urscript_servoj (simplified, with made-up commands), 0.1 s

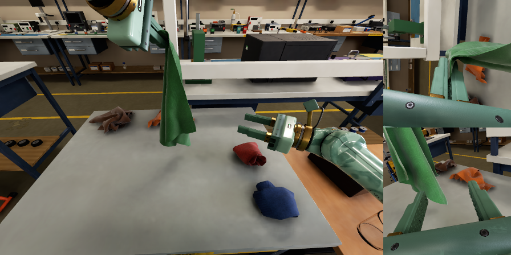R joints 29 56 -16 121 112 -35 -29, 533 -183 1000, 57 82 -9, 82 -57 0, 60. L joints 138 32 -91 104 100 -76 -7, 583 45 1210, 75 -35 -57, -54 17 -82, 2. Torso joints 229. Base. Head -3 40. Camera 199 -4 1272, 76 -4 -64, -5 -100 0
right: servoj([0.4984, 0.9794, -0.2721, 2.1182, 1.9582, -0.6106, -0.5089])
right: rq_move(117)
left: servoj([2.4050, 0.5622, -1.5867, 1.8238, 1.7481, -1.3206, -0.1306])
left: rq_move(250)
set_torso([0.229])
set_base([0.000, 0.000, 0.0000])
set_head([-0.0500, 0.7000])

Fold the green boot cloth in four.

right: servoj([0.4994, 0.9801, -0.2730, 2.1188, 1.9564, -0.6107, -0.5068])
left: servoj([2.4049, 0.5622, -1.5865, 1.8238, 1.7483, -1.3205, -0.1316])
left: rq_move(255)
set_base([0.000, 0.000, 0.0006])
